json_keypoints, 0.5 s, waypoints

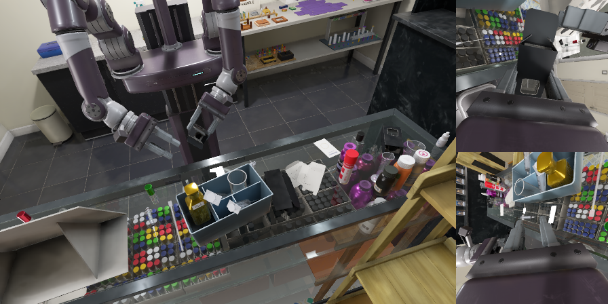R 508 -71 188, 34 69 -64, 32 -72 -61, 33. L 412 17 152, 34 -71 -61, -34 -70 63, 55. Base. Camera 1073 14 682, -70 10 -70, 24 96 -11
{"right": {"points": [467.3, -153.8, 265.3, 499.2, -51.8, 204.6, 516.2, -90.1, 172.2]}, "left": {"points": [371.3, 103.0, 225.7, 399.2, -9.0, 175.8, 425.0, 43.7, 128.6]}, "base": [0.0, 0.0, 0.000]}

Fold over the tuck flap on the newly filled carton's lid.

{"right": {"points": [482.0, -113.8, 244.8, 513.7, -11.5, 184.6, 531.4, -49.6, 152.4]}, "left": {"points": [371.2, 102.9, 225.9, 399.7, -7.7, 174.7, 424.0, 42.2, 130.0]}, "base": [-0.1, 0.1, 0.000]}
